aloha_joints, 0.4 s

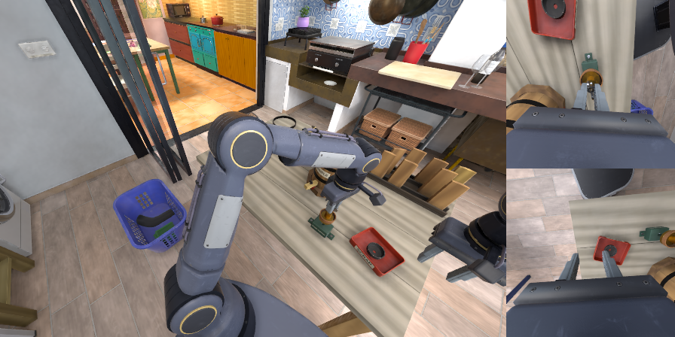R joints -17 2 -10 105 -20 77 30, 372 -245 213, 0 0 -100, 30 95 0, 44. L joints -30 40 4 82 -20 70 100, 467 -11 144, 0 0 -100, -85 53 0, 12. Torso joints 439. Base. Camera 43 40 656, 62 36 -70, 50 -86 0
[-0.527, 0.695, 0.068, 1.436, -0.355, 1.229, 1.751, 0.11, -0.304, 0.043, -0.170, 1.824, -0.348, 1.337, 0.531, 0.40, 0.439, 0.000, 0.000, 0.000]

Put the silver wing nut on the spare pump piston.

[-0.524, 0.692, 0.068, 1.439, -0.355, 1.228, 1.748, 0.00, -0.306, 0.045, -0.168, 1.822, -0.347, 1.338, 0.535, 0.40, 0.439, 0.000, 0.000, 0.000]
